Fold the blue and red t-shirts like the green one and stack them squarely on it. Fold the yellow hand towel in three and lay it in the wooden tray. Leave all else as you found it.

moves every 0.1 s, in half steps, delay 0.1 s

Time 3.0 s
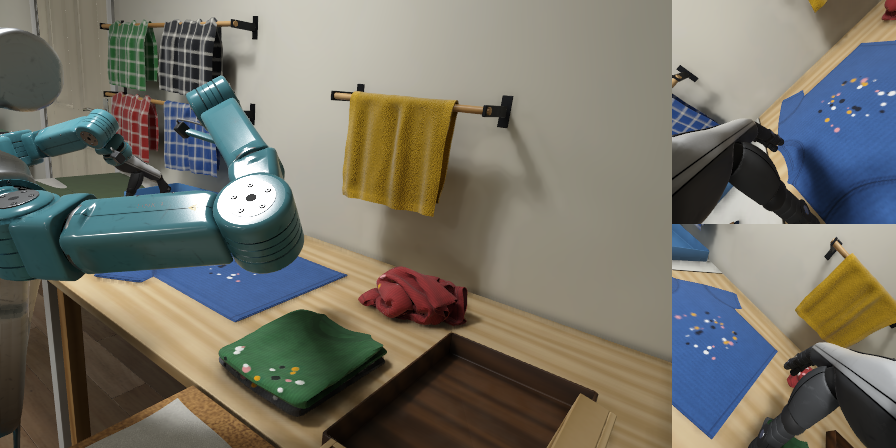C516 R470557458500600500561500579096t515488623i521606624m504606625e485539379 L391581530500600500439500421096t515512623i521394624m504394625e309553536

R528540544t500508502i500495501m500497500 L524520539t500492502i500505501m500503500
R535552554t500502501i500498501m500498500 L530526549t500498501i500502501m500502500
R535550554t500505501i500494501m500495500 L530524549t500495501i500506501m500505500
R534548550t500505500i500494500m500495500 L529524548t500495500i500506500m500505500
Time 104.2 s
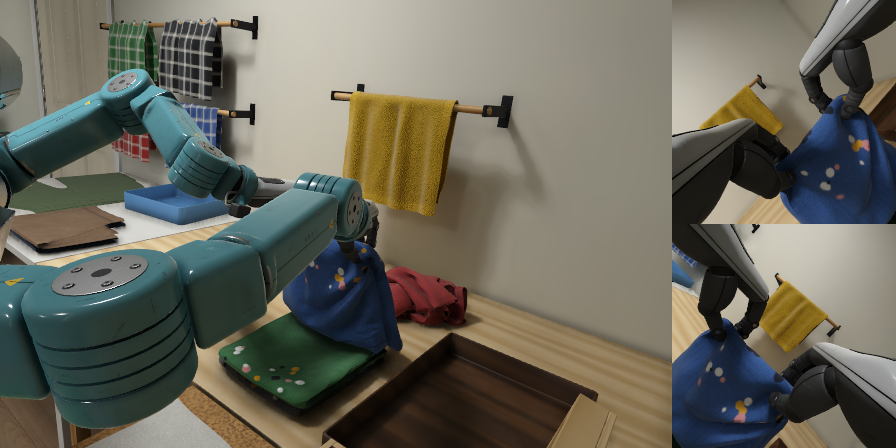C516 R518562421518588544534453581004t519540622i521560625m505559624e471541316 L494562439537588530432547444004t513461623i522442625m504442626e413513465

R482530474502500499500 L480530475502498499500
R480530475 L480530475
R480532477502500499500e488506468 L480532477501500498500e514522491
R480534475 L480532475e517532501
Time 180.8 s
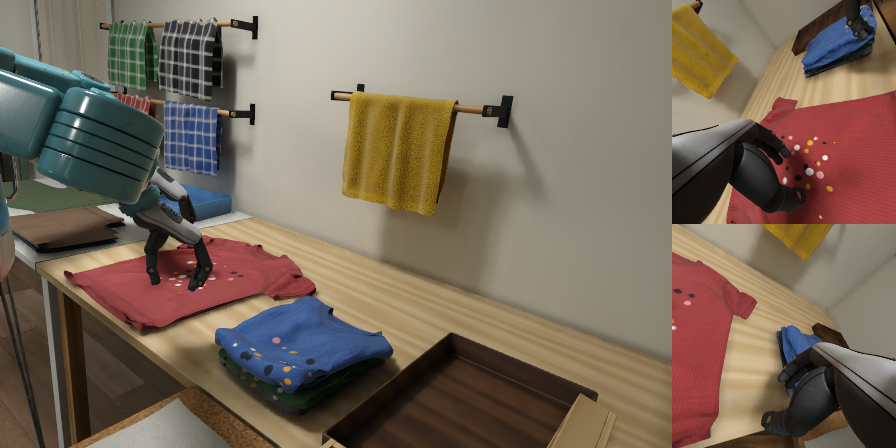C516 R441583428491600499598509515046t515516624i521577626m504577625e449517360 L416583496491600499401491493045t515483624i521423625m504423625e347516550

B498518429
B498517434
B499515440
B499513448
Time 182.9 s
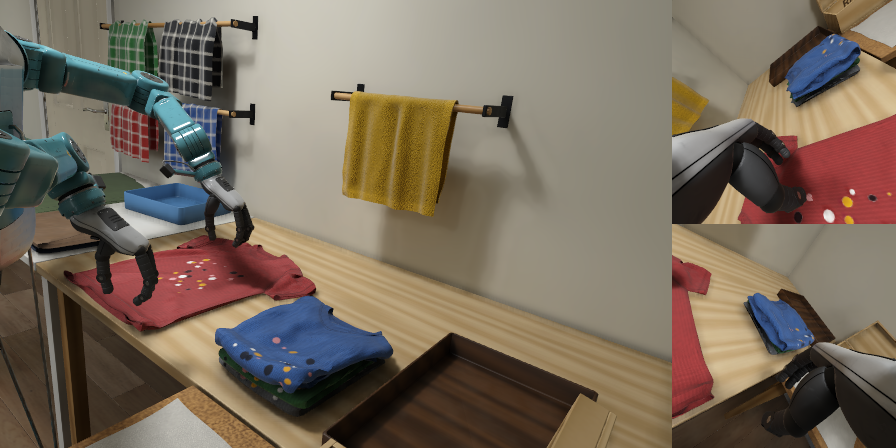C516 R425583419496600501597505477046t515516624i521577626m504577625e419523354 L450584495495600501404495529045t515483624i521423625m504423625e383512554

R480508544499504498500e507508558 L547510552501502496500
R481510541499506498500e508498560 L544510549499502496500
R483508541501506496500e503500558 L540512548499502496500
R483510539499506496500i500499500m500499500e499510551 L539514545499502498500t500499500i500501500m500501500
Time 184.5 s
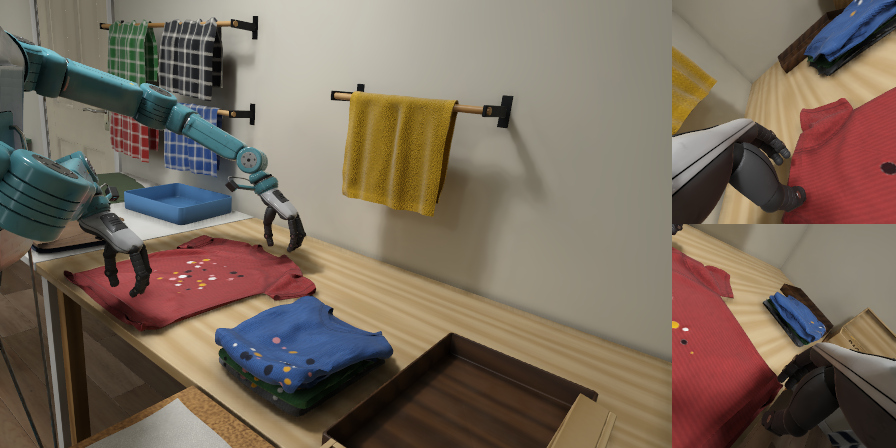C516 R413595448500600500591500458044t515517624i521576626m504576625e412539390 L477597526500600500409500542043t515482624i521424625m504424625e391520545

R496534514500508500500e472534511 L509526510500510500500
R499532509e472534504 L506524506500506500500
R497528503502502499500e477528499 L503524503
R498526501e482520497 L500524500
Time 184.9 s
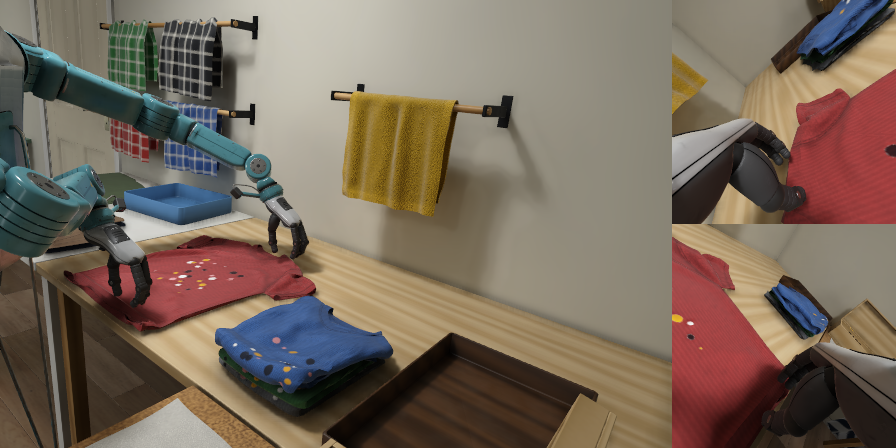C516 R412602451500600500588500452044t515517624i521576626m504576625e406546393 L479602528500600500412500548043t515482624i521424625m504424625e394526540

R500524500e484518496 L500522500
R500524500e487518498 L500524500
R500522500e487518498 L502522499
R501520498e487514498 L500522500
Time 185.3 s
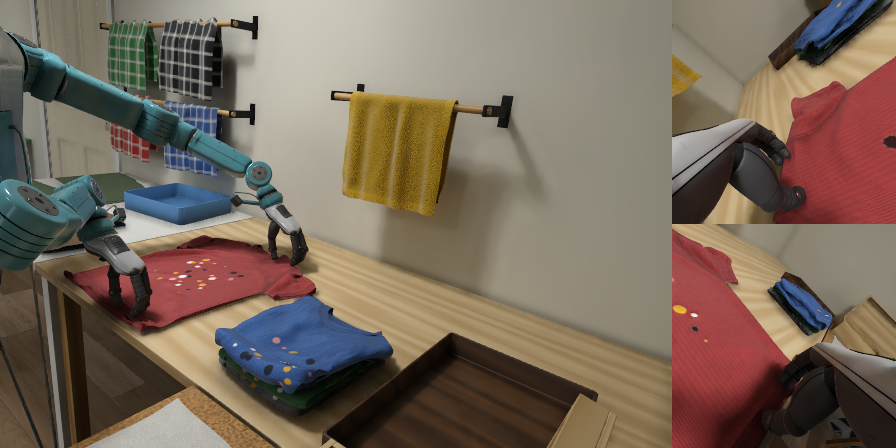C516 R412608451500600500588500452044t515517624i521576626m504576625e403551392 L479607528500600500412500548043t515482624i521424625m504424625e395529537

R500512500e491508499
L500506500
hold
Rm500501500 Lt500501500
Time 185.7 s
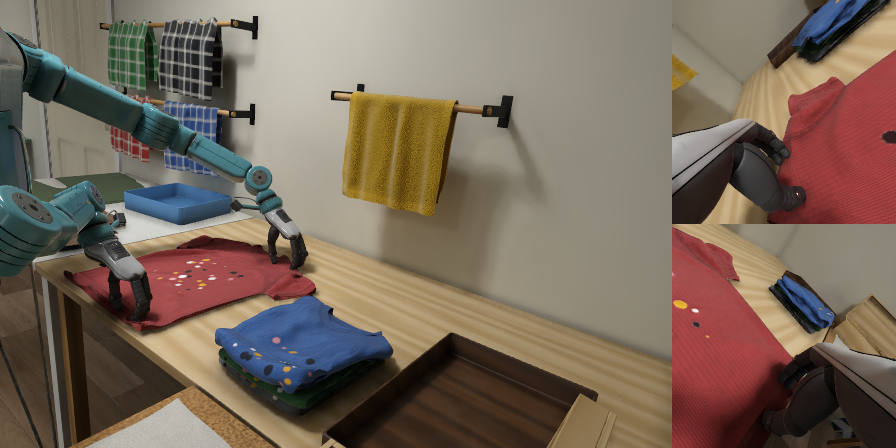C516 R412610451500600500588500452044t515517624i521576626m504576625e401552392 L479610528500600500412500548043t515482624i521424625m504424625e396531535

Rt500502500i500498499m500499500 Lt500498500i500501500m500501500
Rt500505500i500495499m500498500 Lt500494500i500504500m500502500
Rt501511499i500492499m500496500 Lt501488498i500508499m500504499
Rt501517497i500489498m500495499 Lt501483497i500511498m500506499
Rt502517497i500490498m500494499 Lt501485497i500510498m500506499
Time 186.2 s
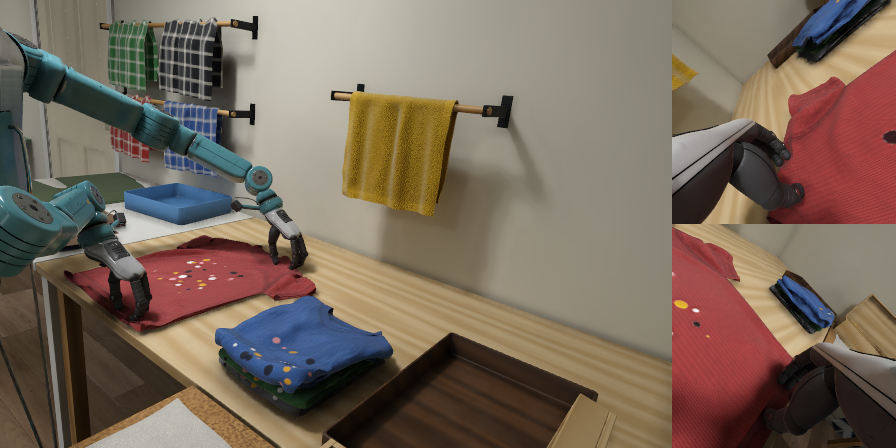C516 R412610451500600501588500452035t515522624i521570625m504574625e401552392 L479610528500600500412500548033t515476623i521429625m504427625e396531535

Rt501511498i500492499m500494499 Lm500505500
Rt500502500i500497500m500496500 Lt500498500i500502500
Rt499498501i500500501 Lt500502502i500500501
Rt499496502m500499501 Lt499504502i500499501
Ri500501501 Li500500501m500501501
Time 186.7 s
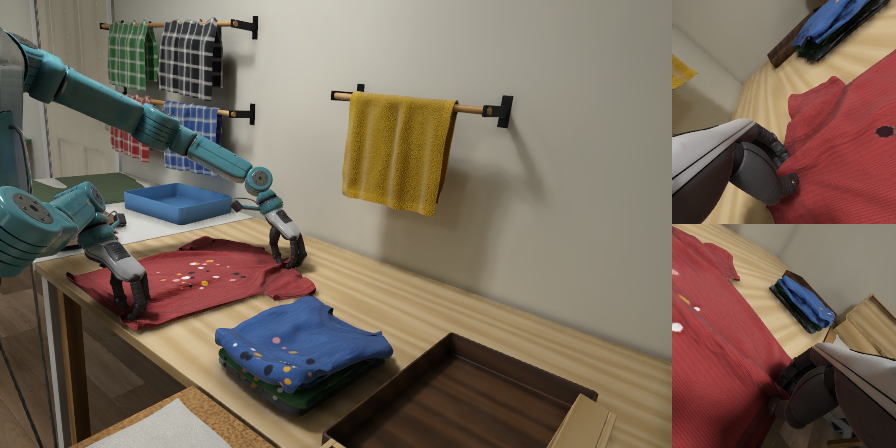C516 R412610451500600500588500452016t516534622i521562624m504567624e401553392 L479610528500600500412500548017t516467623i521436624m504433624e396531534

Rt500495502i500503501m500500501 Lm500502501
Rt499494502i500504501m500500501 Lt500499500i500501500m500503500
Rt499493502i500504501 Lt500499500i500501500
Rt500497501i500502501 Lt500495499i500504499m500503499
Rt500505499i500497499m500499499 Lt501491498i500506499m500504499
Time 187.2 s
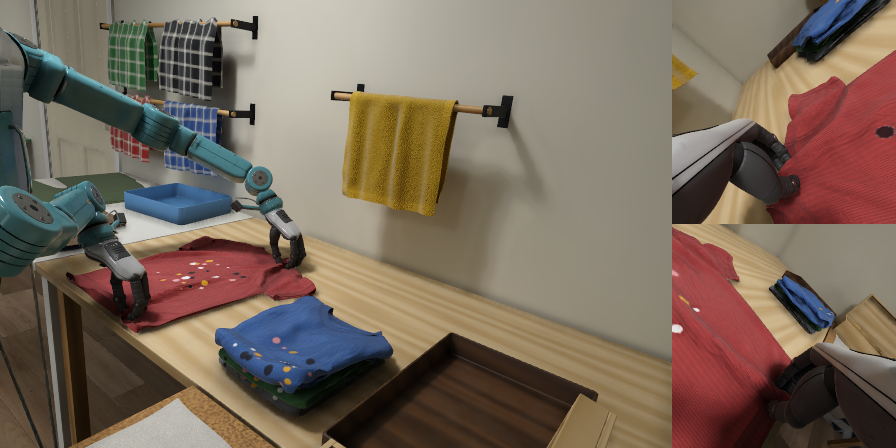C516 R412610451500600501588500452021t515530624i521566625m504567625e401552392 L479610528500600500412500548016t516467623i521437624m504435624e396531534

Rt501511497i500492498m500497499
Rt501513497i500491498m500496499 Lt500495499
Rt502513496i500492498m500496499 Lt500494498i500504499m500503500
Rt501510497i499494498m500496499 Lt500496499
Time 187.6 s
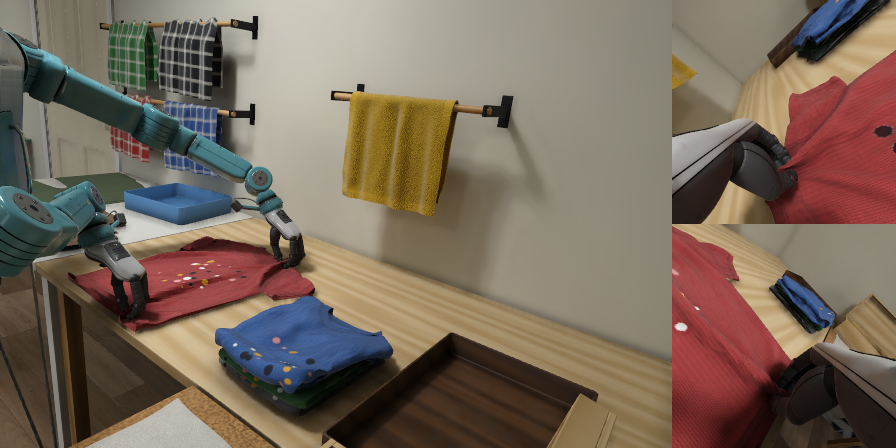C516 R412610451500600501588500452007t516540622i521559624m504564624e401553392 L479610528500600500412500548005t516460622i521442623m504439624e396531534

Rt501508497i499494498m500496499 Lt501493497i499506498m500504499
Lt501492497i499506498
Rt501508497i500493498 Lm500503499
Rm500498500 Lt501492497i500506498
Rm500498500 Lt501491497m500503500
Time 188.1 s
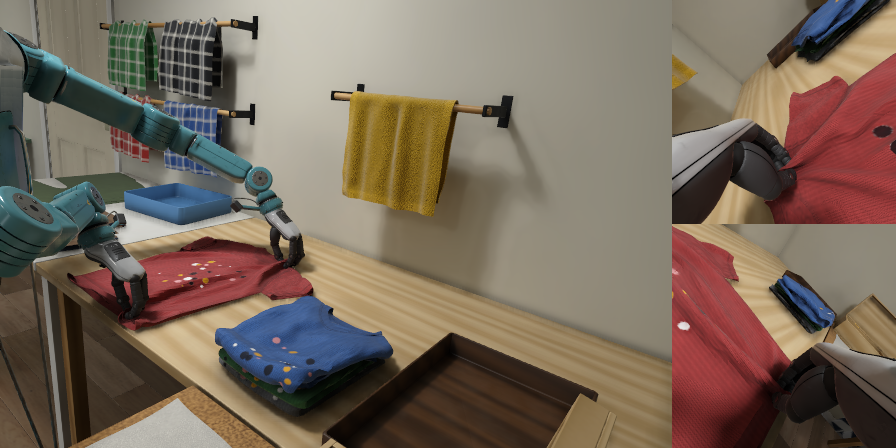C516 R412610451500600500588500452001t516542621i521558624m504559623e401553392 L479610528500600500412500548001t516459621i521444623m504442623e396531534

Rt501508497i500493498 Li500507498
Rt501509497i500492498m500498500
Lt501491497m500503499
Rm500497500 Lt501490497i500508498
Rt501510496i499491497m500497499 Lm500503499
Lt501489496m500504499
Rm500497499 Li499509497
Lt501488496m500504499
Rt501511496 Lm500504499
hold
Lt501487495i499510496m501505498
R499496498 L500498500
R499486498498500499500i499490497e497504497 L500486500499500498500
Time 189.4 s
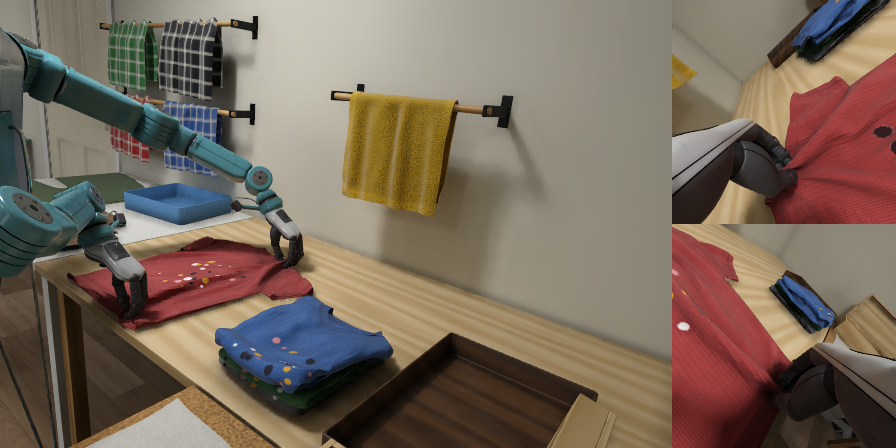C516 R412610451500600501588500452000t516542622i521557624m504558624e401552392 L479610528500600500412500548000t516459623i521445624m504444624e396531535

R499476498e505494503 L501476502
R498472501499500498500t501511496e524470509 L499470502499500498500
R499470498499500496500m500497499e536454514 L499470502497500497500
R499470498i500490496e534452517 L501470502
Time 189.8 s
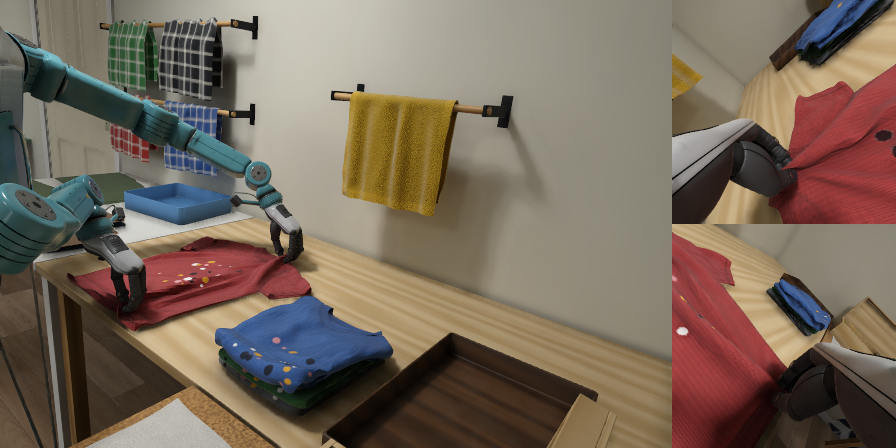C516 R412606451501600500588499452000t516542622i520557625m504557624e403550392 L479606528501600500412501548000t516459623i521445624m505445624e394528538

R500468500497500497500t501512495e532450517 L501468502499500496500
R502466499497500497500e529448518 L497466505499500496500
R506464498496498495500e526450515 L497464509496498495500
R508464500496494495500e525452513 L495462512496496495500
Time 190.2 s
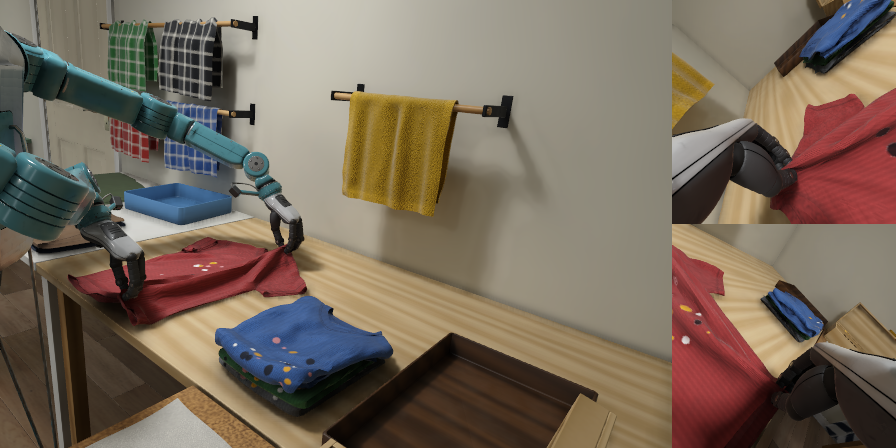C516 R412599450504600498588495452000t516542622i521557625m504557624e410540396 L479599529504600498412504548000t516459623i521445624m505445624e391525543

R512462498496494495500e522454510 L492462515496494493500
R514460498496492495500e521454506 L491462517496492493500
R516460497496490493500e518456503 L491458517496490493500
R518460497496490493500e517458501 L487460519496488493500
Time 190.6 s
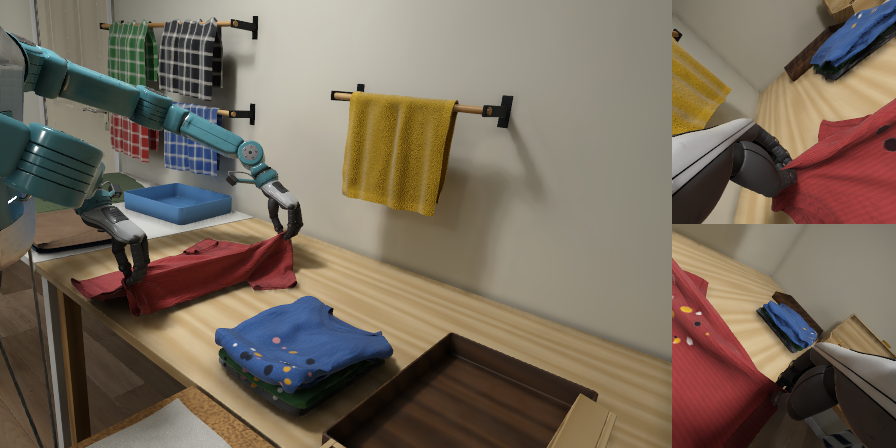C516 R415591450509600496590490457000t516542622i521557625m504557624e415529398 L478591532509600496411510544000t516459623i521445624m505445624e386520550

R522458497496490493500e516458499 L487458521495488491500
R522458497495488491500e515460495 L487458521497488490500
R522458497497488490500e514462491 L487456519498488492500
R524458495497488490500e514462490 L484458517498488492500
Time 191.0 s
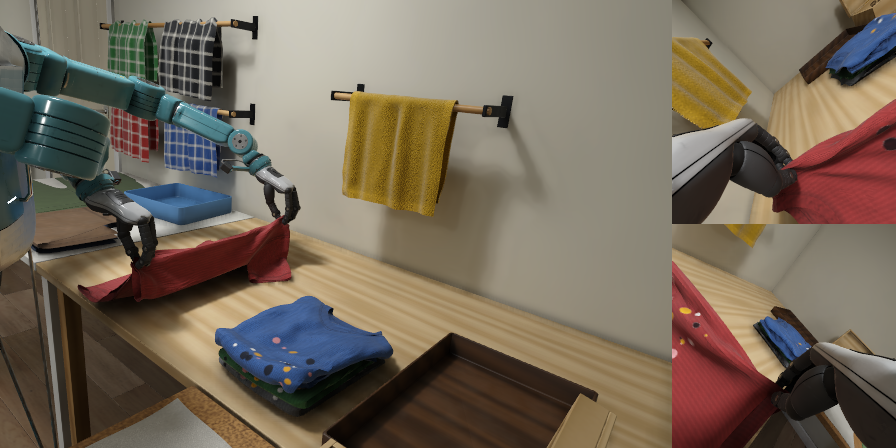C516 R419582449515599494592484464000t516543622i521557625m504557624e418521398 L476582536516599494408517535000t516459623i521445624m505445624e379515556

R525456494497488490500 L486458517495488491500
R524456495498488492500 L488458514495488491500e472472519
R524456495498488492500 L487456512498488492500
R525456494498488492500e510474478 L486454510500488492500
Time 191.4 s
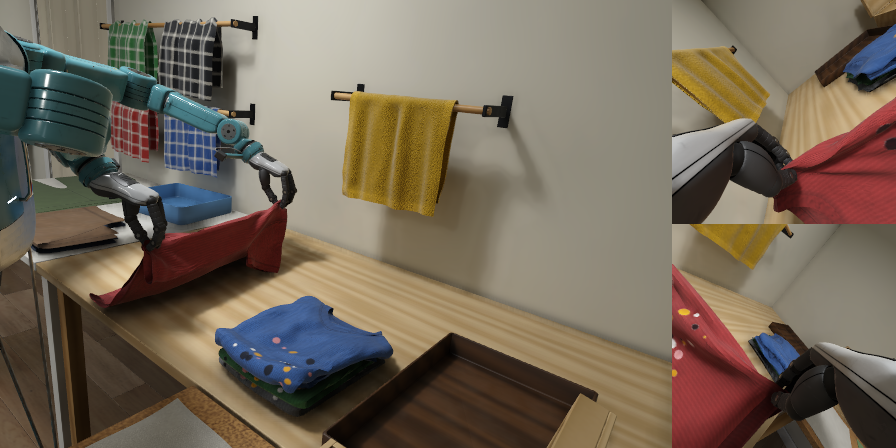C516 R424572448522597494594477473000t516543622i521557625m504557624e421513395 L473573539522597493406523526000t516459623i521445624m505445624e373509561

R528454496498488492500e509480474 L486454509498488492500
R530454495498488492500e510484470 L486454509498488492500
R532452494498486492500e510478470 L486452509498486494500
R534450494499486490500e509450474 L485450507500486492500
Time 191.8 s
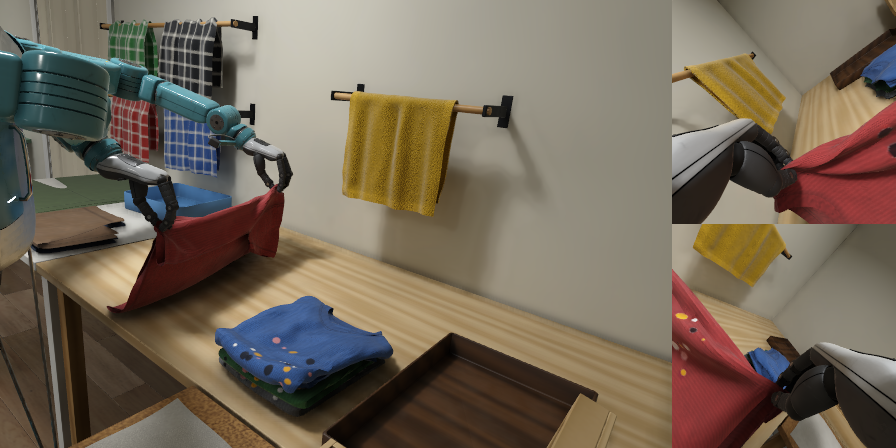C516 R431563447528596495594472482000t516543622i521557625m504557624e423508390 L470563541529596495406529518000t516459623i521445624m505445624e366505564

R534450494499486490500e507434475 L485450507500486492500
R534450494500484492500e504442472 L483450507498486492500
R538452493500486494500e503454463 L485450505498484492500
R539452490500486492500 L486452502500484492500
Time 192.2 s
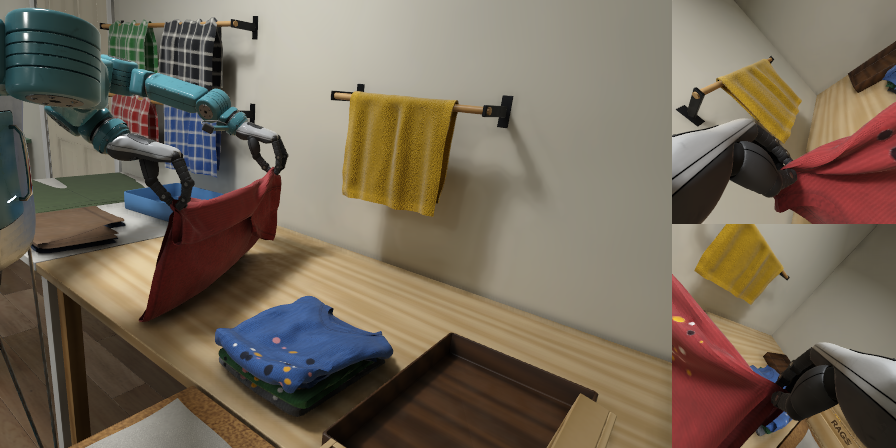C516 R438552446534594497594465493000t516543622i521557625m504557624e425497384 L467552543534594497406535508000t516459623i521445624m505445624e359503566

R536452487500486492500 L488454502500486492500
R533454486501486491500 L488456502500488494500
R533456486501486491500 L490456501502488493500
R532460482500488492500 L493458498501488491500
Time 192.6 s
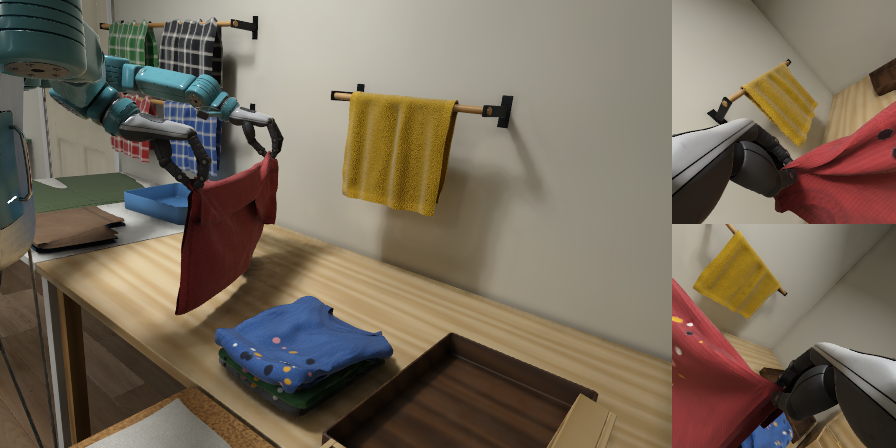C516 R446542444540592501592460502000t516543622i521557625m504557624e425489375 L464542544540592501408540498000t516459623i521445624m505445624e354502567

R529462479500490492500 L494462495500488492500
R528464477501490491500e492476452 L494464494500490492500
R528464477501490491500e491482450 L496466489502490493500
R528466475502490493500e491494449 L498466486502490493500
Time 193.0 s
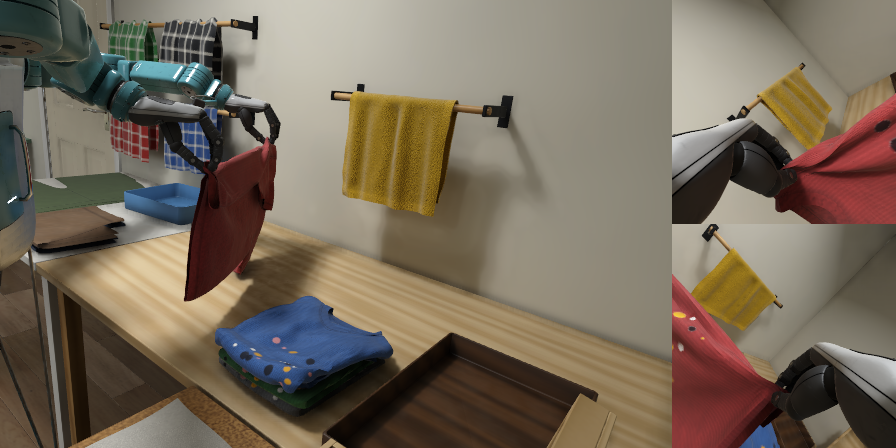C516 R453533440545589505588454510000t516543622i521557625m504557624e423484365 L463533543545589505411545490000t516459623i521445624m505445624e352501567

R530466474502492493500 L499468484501490491500
R532468474501492491500 L500468481501492491500
R532468474501492491500 L501468477502492493500
R531470472501492491500 L503470474502492493500
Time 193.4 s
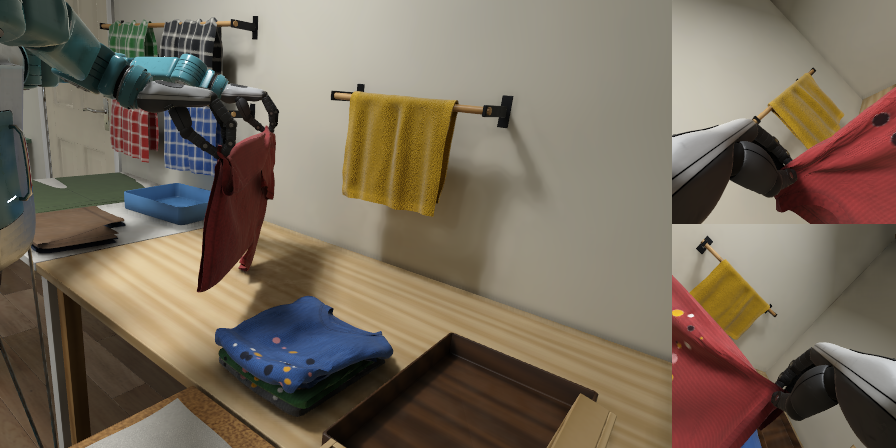C516 R459526435550586509585449515000t516543622i521557625m504557624e421482354 L463526539550586509415551485000t516459623i521445624m505445624e354500567

R531470472501492491500 L504472472501492491500
R531472472502492493500 L503472470501492491500
R533472471502492493500 L505472467502492493500
R535474471501492491500 L506474465502492493500
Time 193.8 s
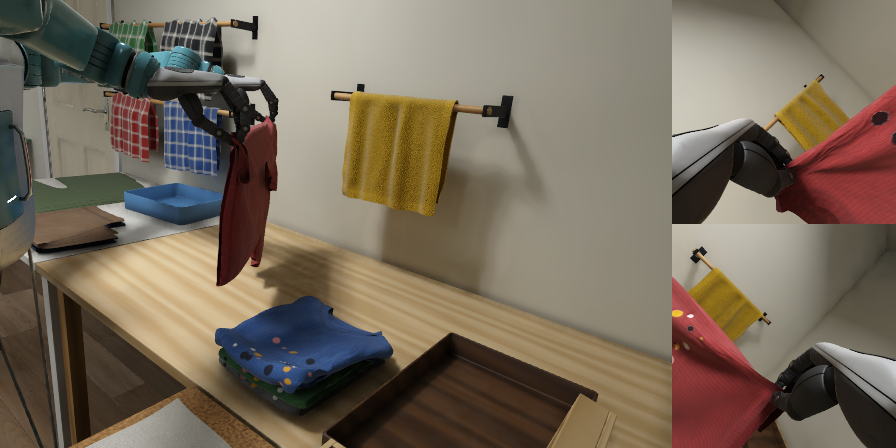C516 R466520429554583513581444520000t516543622i521557625m504557624e418482345 L464520534554583513419556480000t516459623i521445624m505445624e358500566

R535476471501494491500e481494466 L508474464502494493500
R533478471502494493500 L509476462504494493500
R527482477503496495500 L507484469502496493500
L504492484
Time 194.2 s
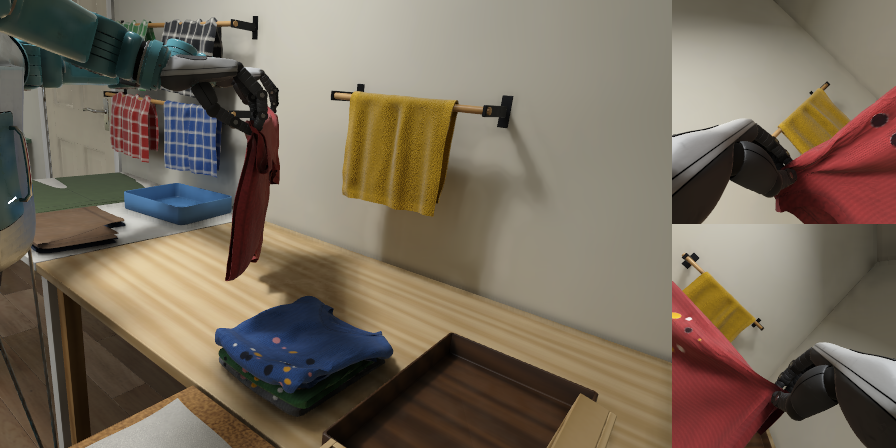C516 R473514423558580517576440523000t516543622i521557625m504557624e414481337 L465514526558580517424560477000t516459623i521445624m505445624e367500564

hold
hold
R500500500
hold
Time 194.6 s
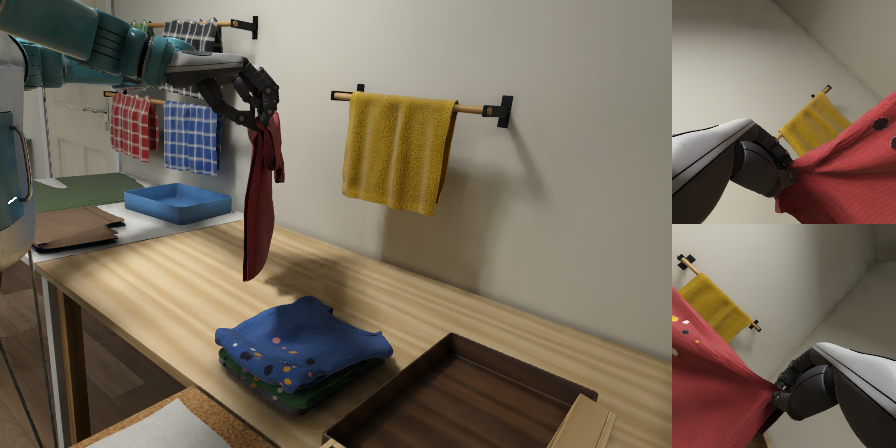C516 R475513422559579518576439523000t516543622i521557625m504557624e413481335 L466513524559579518425562477000t516459623i521445624m505445624e368500563

B500499504
B501497512
B501494523
B502490535
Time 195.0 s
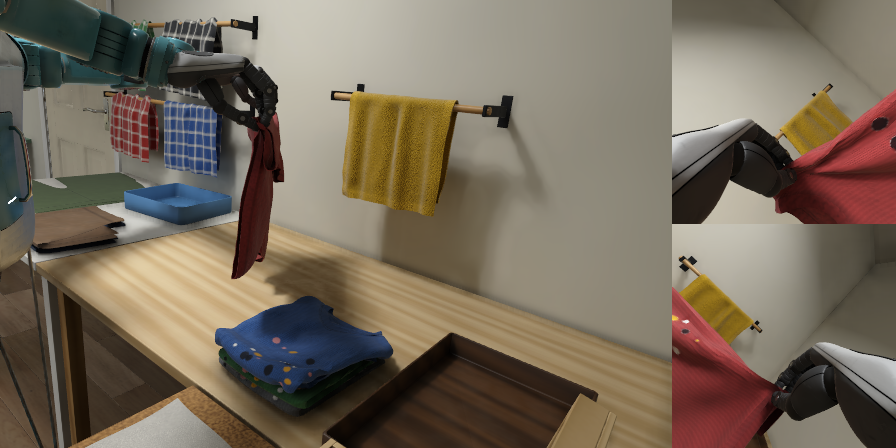C516 R475513423558579519575439524000t516543622i521556625m504557624e415481336 L464513526559579519425562476000t516459623i521445624m505445624e366500563

B503488545
B504486553
B504484561
L500500500 B504482568
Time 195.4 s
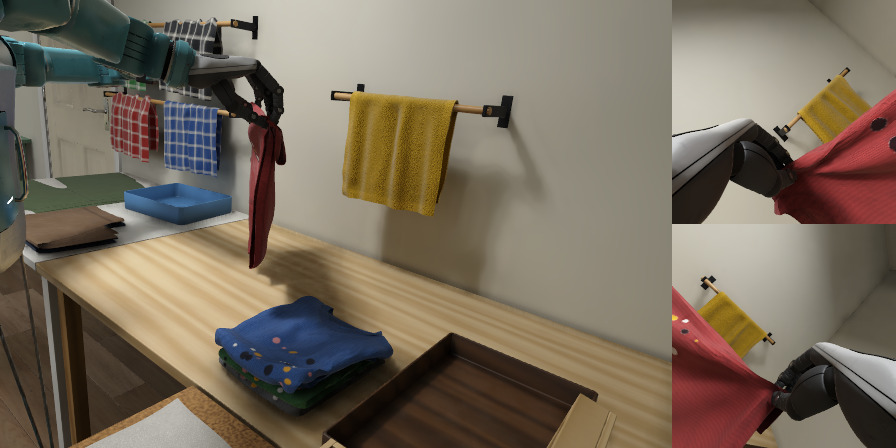C516 R477513437555579527571439534000t516543622i521556625m504557624e428481343 L453513538556579526429562466000t515459623i521445624m505445624e351500562

B505481572
B505480575
B505479577
B505479577
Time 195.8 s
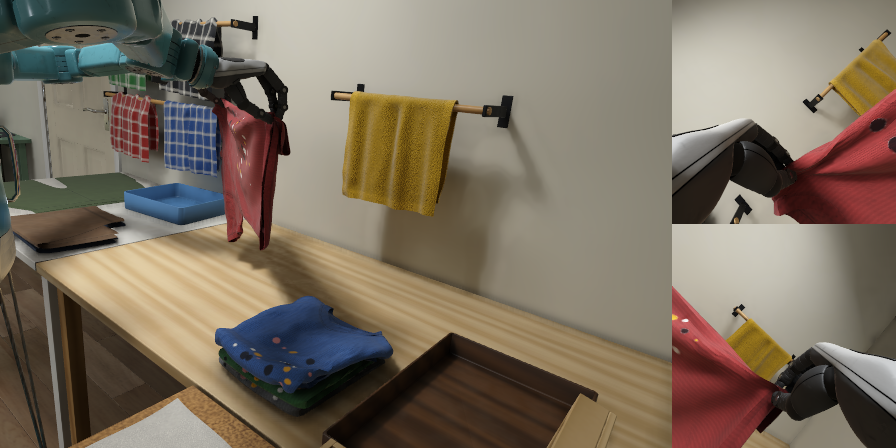C516 R475513461548579538562439549000t516543622i521556625m504557624e448481359 L430513554549579538438562451000t515459623i521445624m505445624e325500555

B505480575
B505481572
B505483567
B504484560
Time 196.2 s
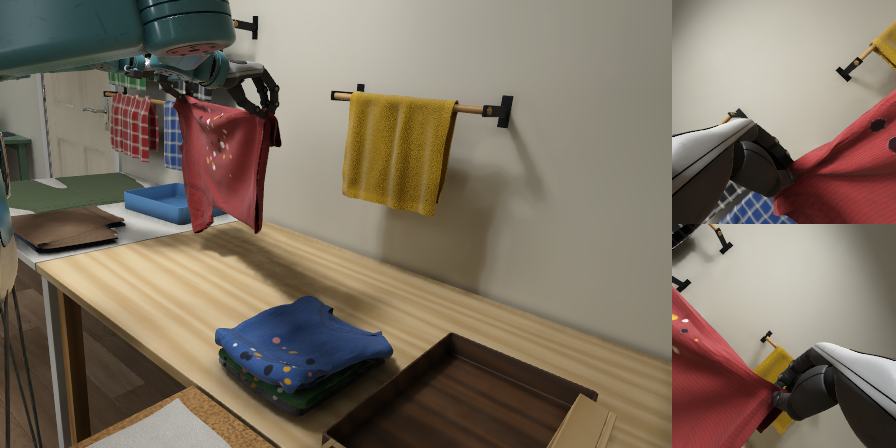C516 R468513485538579548549439562000t516543622i521556625m504556624e465481379 L402513565539579548451562438000t515459623i521445624m505445624e299500542

B504486553
B503488544
B502491534
B501494523
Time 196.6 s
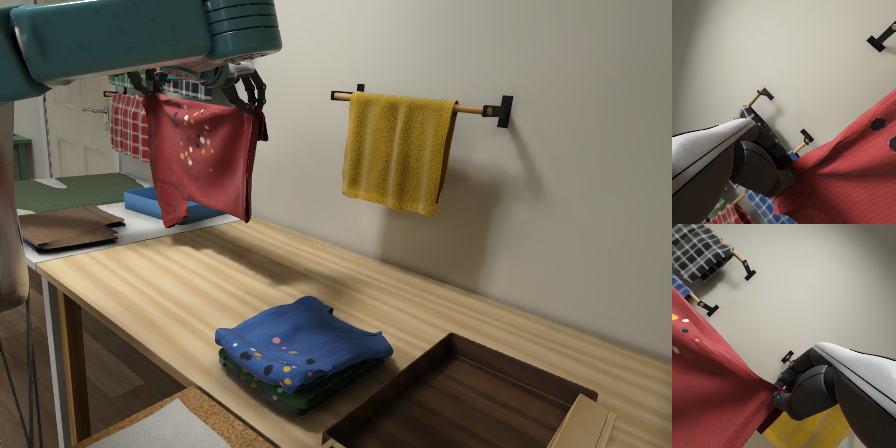C516 R459513502530579554538439569000t516543622i521556625m504556624e474481397 L381513569530579554462562431000t515459623i521445624m505445624e284500529

B501497512
hold
hold
hold
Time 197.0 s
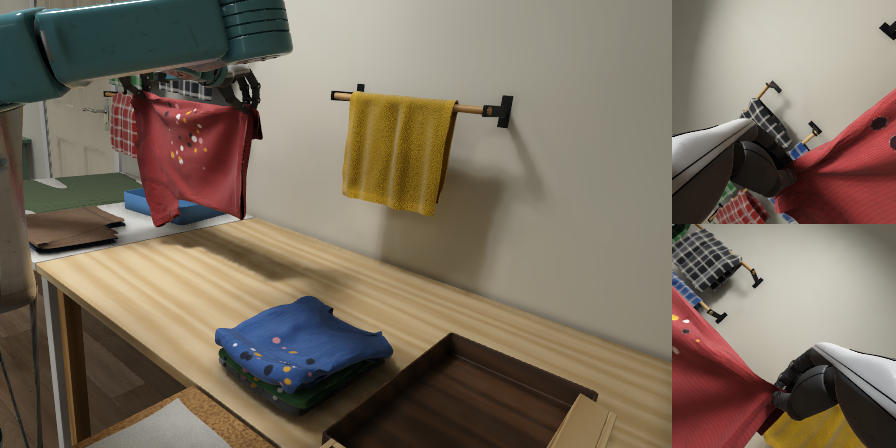C516 R456513506527579555535439571000t516543622i521556625m504556624e476481402 L375513570527579555465562429000t515459623i521445624m505445624e280500525

hold
hold
hold
hold
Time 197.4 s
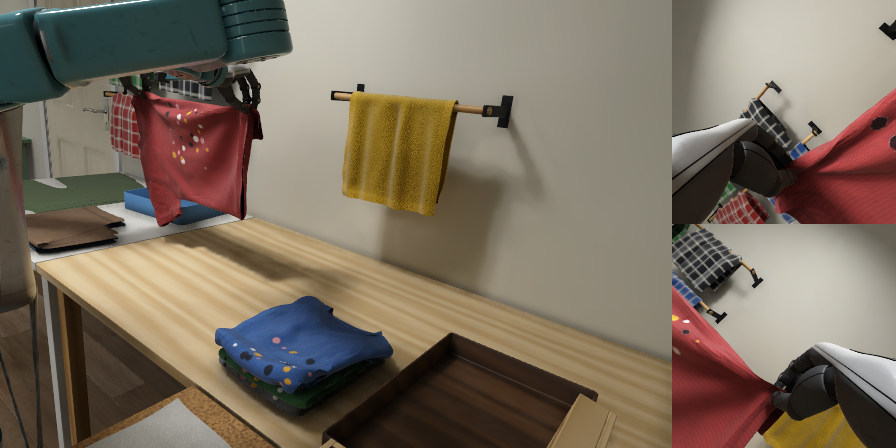C516 R456513506527579555535439571000t516543622i521556625m504556624e476481401 L375513570527579555465562429000t515459623i521445624m505445624e280500526

hold
hold
hold
hold
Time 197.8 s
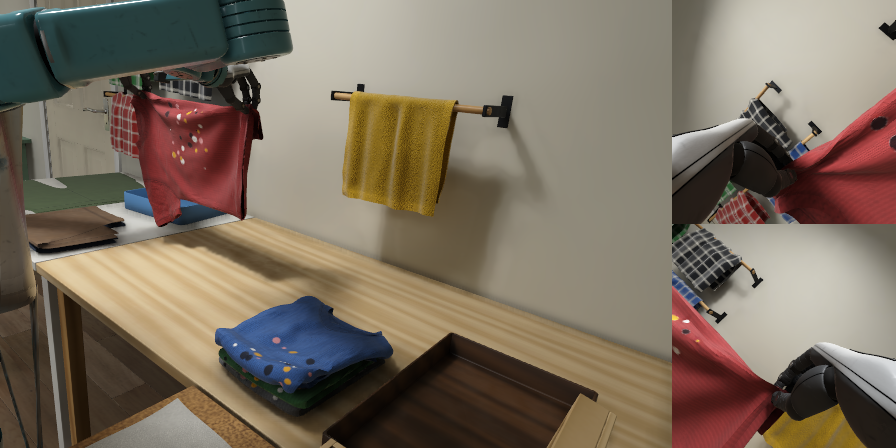C516 R456513506527579555535439571000t516543622i521556625m504556624e476482401 L375513570527579555465562429000t515459623i521445624m505445624e280500526

hold
hold
hold
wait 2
R522504504 L524504503
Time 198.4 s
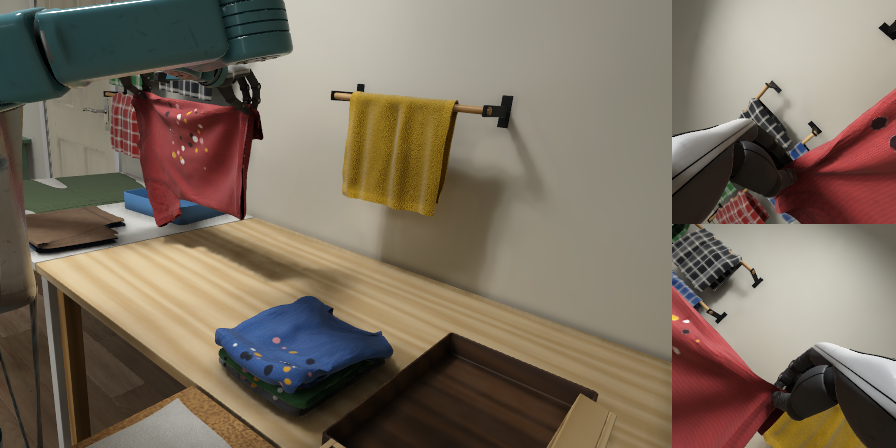C516 R456513506527579555535439571000t516543622i521556625m504556624e476481401 L375513570527579555465562429000t515459623i521445624m505445624e280500526

R546506507 L547506509
R559510509 L560510511
R557510510 L557510510
R553508509 L554508511
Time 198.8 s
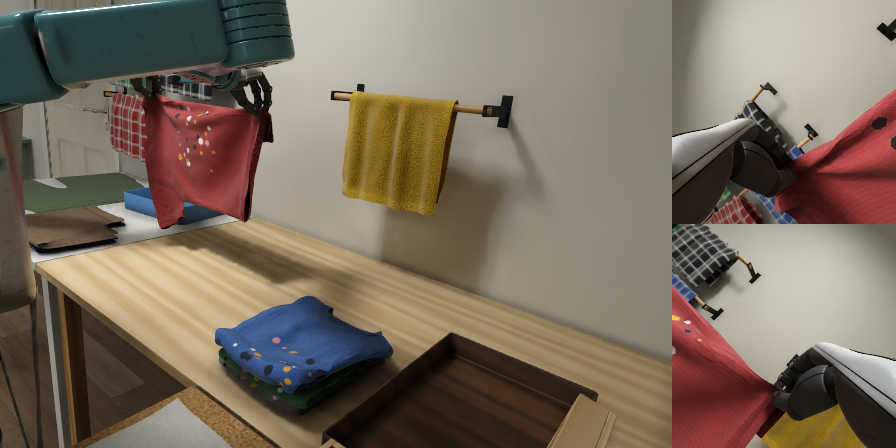C516 R464514507527579555535439571000t516543622i521556625m504556624e477484399 L383514571527579555465561429000t515459623i521445624m505445624e288501529

R551508510e503504491 L552508511
R551510510 L552510511
R552510511 L552510511
R550510512 L550510512e548498506
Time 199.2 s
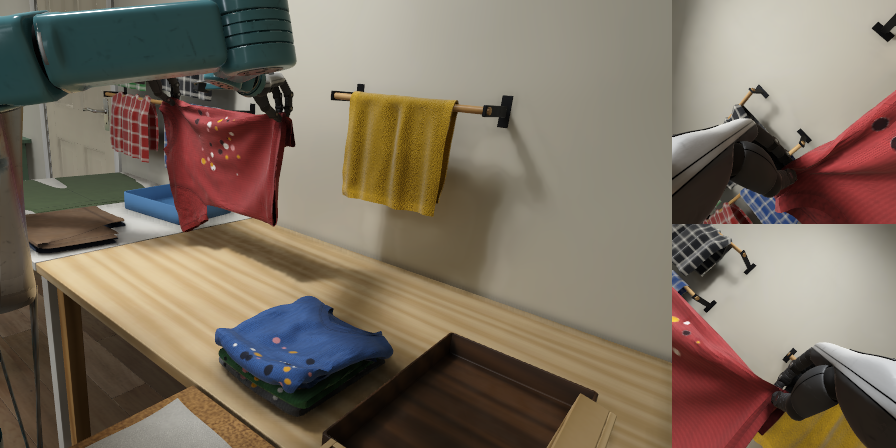C516 R475516509527579555535439571000t516543622i521556625m504556624e478485396 L395516573527579555465561429000t515459623i521445624m505445624e299502532

R547510511 L548512513
R545510511 L546510513
R546512513 L546512513500502500500
R549512516 L548510515
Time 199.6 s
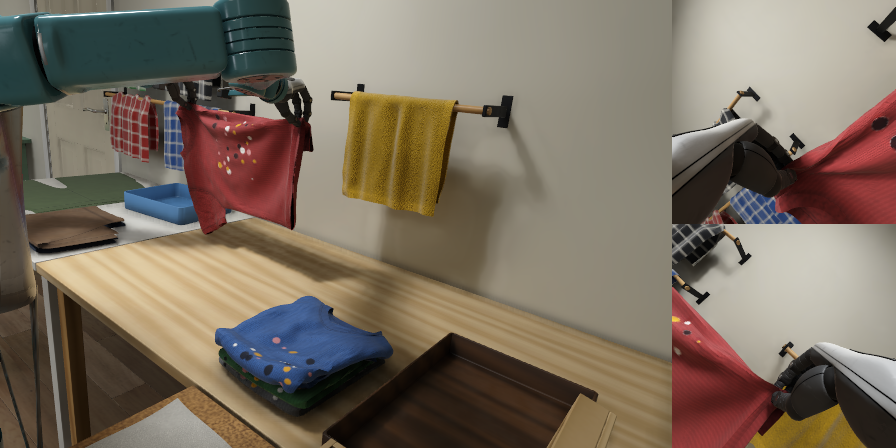C516 R485519512527579555535439571000t516543622i521556625m504556624e478487396 L405519576527579555465561429000t515459623i521445624m505445624e310502533

R550510518 L550510518
R551510518e496502516 L552512520
R552512520e495502518 L552512520
R548512519e495506525 L548512519
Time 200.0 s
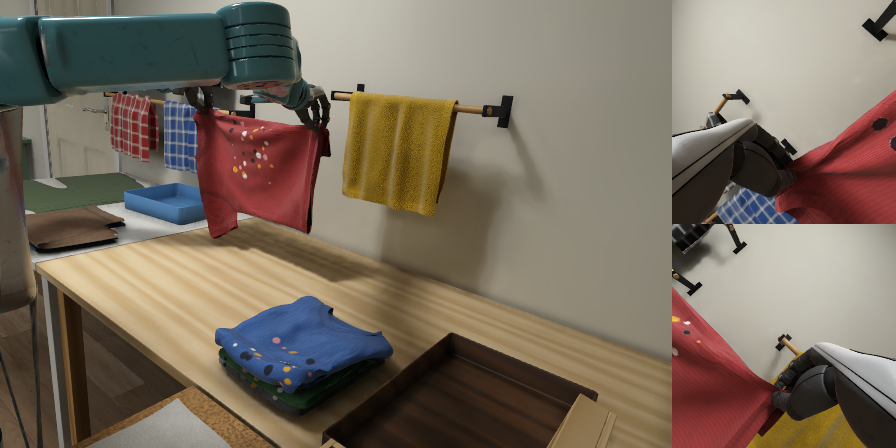C516 R496521515527579555535439571000t516543622i521556625m504556624e478489399 L416521580528579555464561429000t515459623i521445624m505445624e320504532

R543514516 L543512516
R533512513 L531514512
R521516506 L519516507
R506518500 L506518500
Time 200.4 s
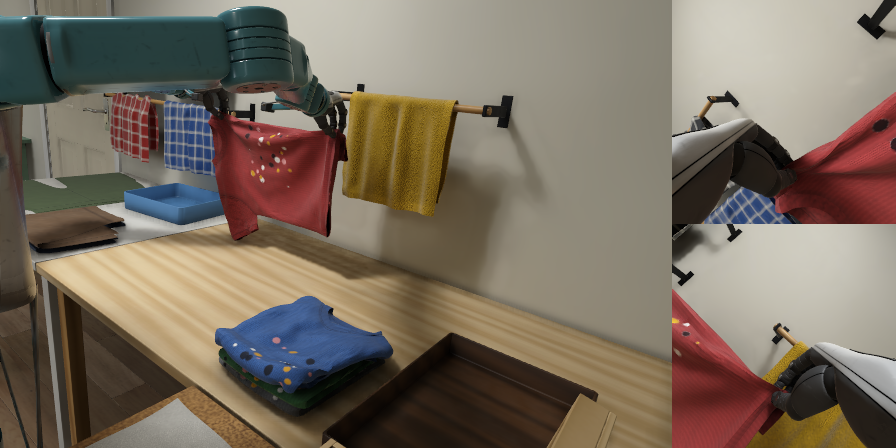C516 R505524519527579555535439571000t516543622i521556625m504556624e477490404 L425524583528579555464561430000t515459623i521445624m505445624e329505531

R493518492500502500500 L495520491498500501500
R486522481496502501500 L486522481496500501500
R480524475494500502500 L478524475494500502500e481502506
R476526470494500502500 L474526470495500504500
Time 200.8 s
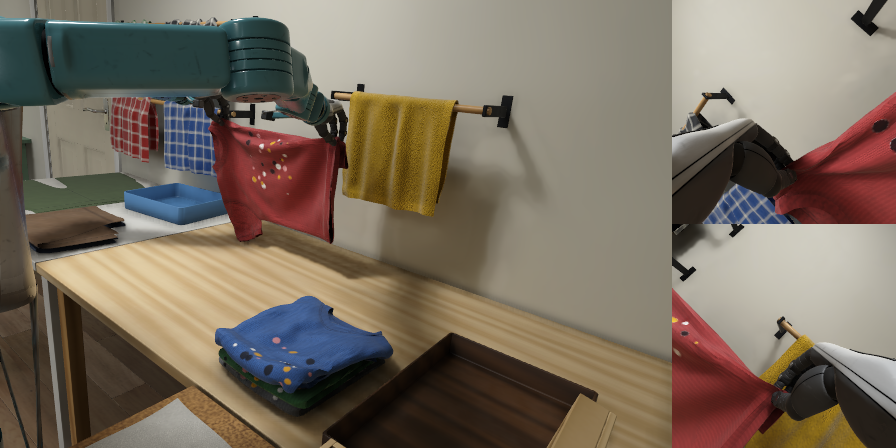C516 R505528517527580554536440571000t516543622i521556625m504556624e478493402 L425528582527580554464560429000t515459623i521445624m505445624e329507531

R473528466493500504500 L473526466495500504500
R472528465493500504500e506498473 L471530467493500504500
R473530466493500504500e505498475 L471530467493500504500
R474532468494500502500 L474532468492500502500
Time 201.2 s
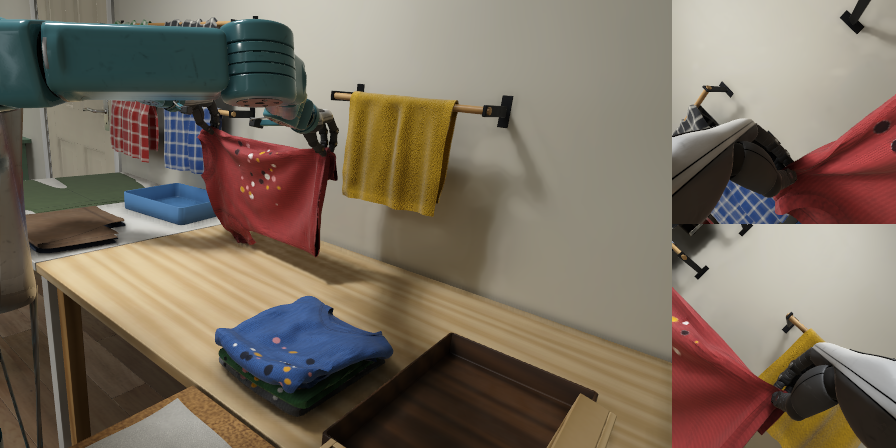C516 R499534510525583550537444574000t516543622i521556625m504556624e479494397 L419534575525583550462556426000t515459623i521445624m505445624e323509532

R476532468494500502500 L476532468494500502500
R475536466495500504500 L476536468495500504500
R473538466493500504500 L474536468495498504500
R473538466493500504500 L471538467493498504500
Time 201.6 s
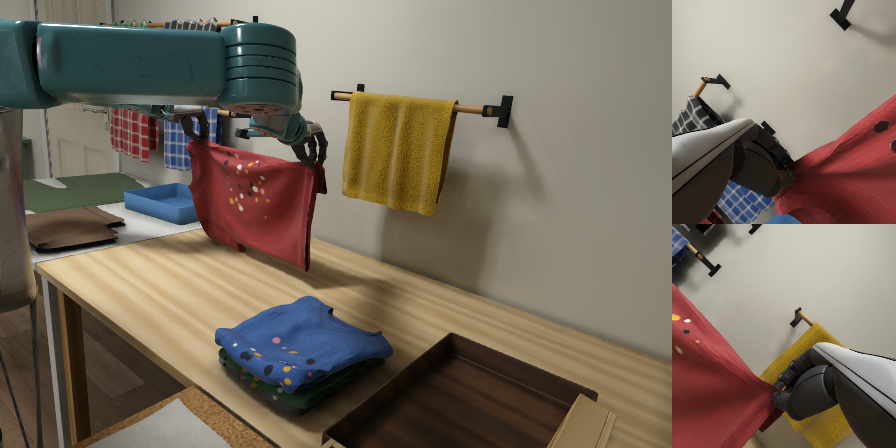C516 R493541503524585547538448576000t516543622i521556625m504556624e480496391 L413541568524585547461552424000t515459623i521445624m505445624e318512532

R471540467494500502500 L471540465493500504500e479508500
R472542465494500502500 L471542465
R472542465495498504500e501510483 L472542465494500502500
R472542465495500504500 L471542465492500502500
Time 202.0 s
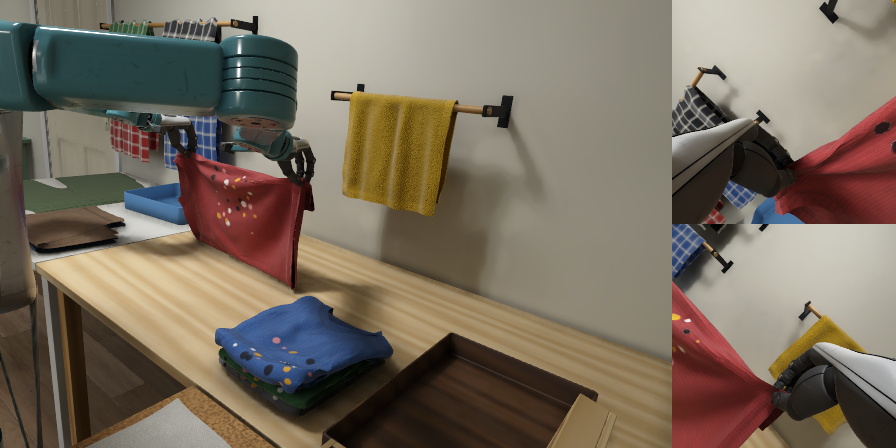C516 R487550496522588543539452578000t516543622i521556625m504556624e481500387 L407550560522587543460549422000t515459623i521445624m505445624e314514532

R471542465495500504500 L471542465495500504500
R470544463493500504500 L471544465495500504500
R472542465492500502500 L472542465495500504500
R472542465494500502500 L472542465495500504500
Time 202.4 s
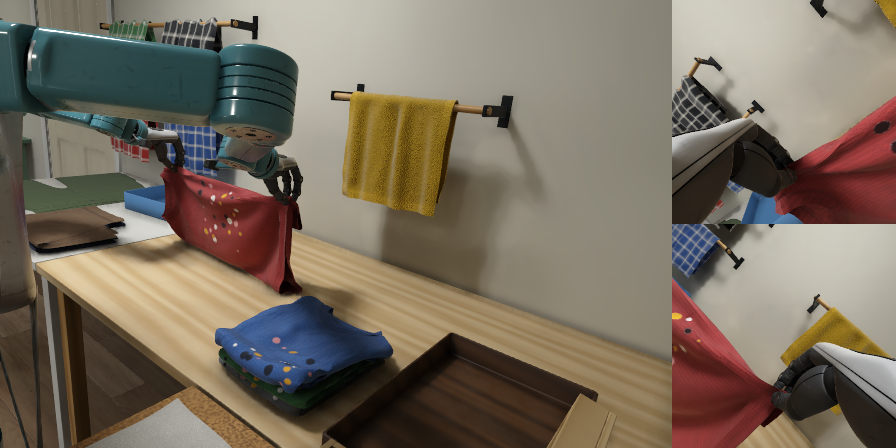C516 R481559488520590540541456580000t516543622i521556625m504556624e481503383 L401559552520590540460544420000t515459623i521445624m505445624e310519531

R472540465495500504500 L471542465495500504500e486512496
R472540465495500504500 L472540465494500502500
R472542465494500502500 L473540466492500502500
R472544465494500502500e497514490 L471544467493500504500
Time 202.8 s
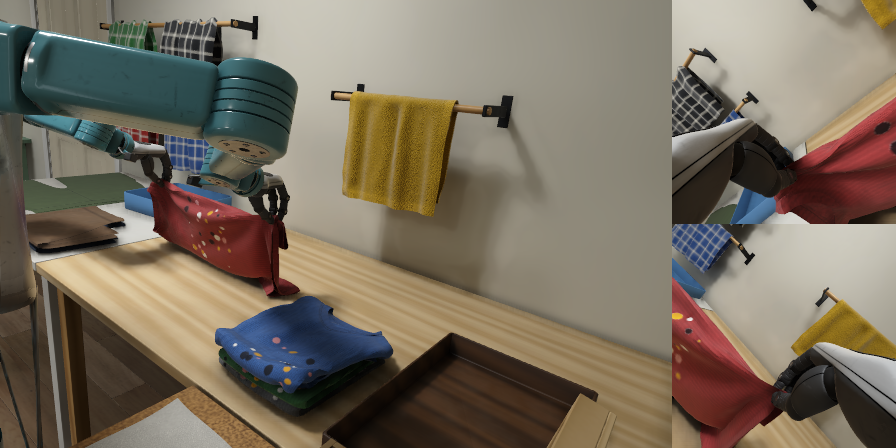C516 R475568480518592536541460582000t516543622i521556625m504556624e481507379 L395568545519591536459541419000t515459623i521445624m505445624e306522530

R471544465495500504500 L471544465495500504500
R471544465493500504500 L471544465495500504500
R471544465 L470544463495500504500
R472542465494500502500 L472542465495498504500
